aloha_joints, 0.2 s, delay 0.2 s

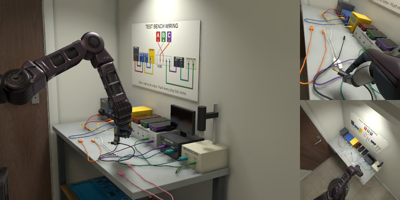R joints 136 48 113 111 -76 -60 -128, 245 -513 85, 16 26 -95, 84 -53 0, 1, tips 12 29 105, 13 48 107, 5 38 53, -8 36 47, -18 34 43. Torso joints 643. Base. Camera -1114 -300 523, 95 -25 -19, -25 -97 0
[2.375, 0.843, 1.980, 1.939, -1.330, -1.052, -2.229, 0.01, 0.012, 0.029, 0.105, 0.013, 0.048, 0.107, 0.005, 0.038, 0.053, -0.008, 0.036, 0.047, -0.018, 0.034, 0.043, 0.643, 0.000, 0.000, 0.000]

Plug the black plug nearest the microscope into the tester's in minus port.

[2.377, 0.835, 1.976, 1.940, -1.338, -1.054, -2.217, 0.00, 0.014, 0.041, 0.102, 0.015, 0.034, 0.102, 0.005, 0.037, 0.053, -0.009, 0.036, 0.047, -0.018, 0.034, 0.043, 0.643, 0.000, 0.000, 0.000]
